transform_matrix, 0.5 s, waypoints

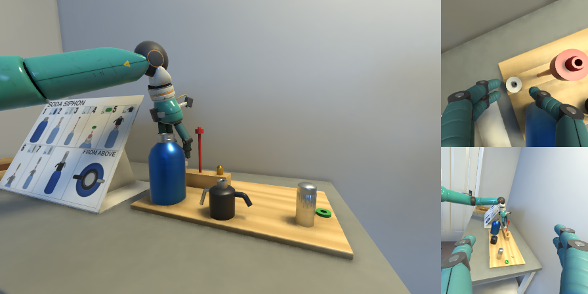R 450 -249 359, 32 95 -7, 90 -28 33, 126, tips 0 -75 146, 12 74 147, -12 74 147. L 603 340 115, 38 -1 -92, -35 -93 -14, 47, tips 0 33 145, 12 -31 147, -12 -31 147. Base. Head 23 8. Camera 187 36 197, 91 39 -15, 39 -92 0
right matrix: -0.296 0.901 0.317 0.450 0.167 -0.278 0.946 -0.249 0.941 0.333 -0.069 0.359; gripper: 0.126; thumb: 0.000 -0.075 0.146; index: 0.012 0.074 0.147; middle: -0.012 0.074 0.147
left matrix: 0.854 -0.352 0.383 0.603 -0.378 -0.926 -0.008 0.340 0.357 -0.138 -0.924 0.115; gripper: 0.047; thumb: 0.000 0.033 0.145; index: 0.012 -0.031 0.147; middle: -0.012 -0.031 0.147
base: 0.000 0.000 0.000
head: 0.403 0.146

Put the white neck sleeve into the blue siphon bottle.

right matrix: -0.296 0.901 0.317 0.450 0.167 -0.278 0.946 -0.249 0.941 0.333 -0.068 0.360
left matrix: 0.861 -0.344 0.376 0.610 -0.374 -0.927 0.009 0.339 0.345 -0.148 -0.927 0.093; thumb: 0.000 0.033 0.146
head: 0.401 0.146
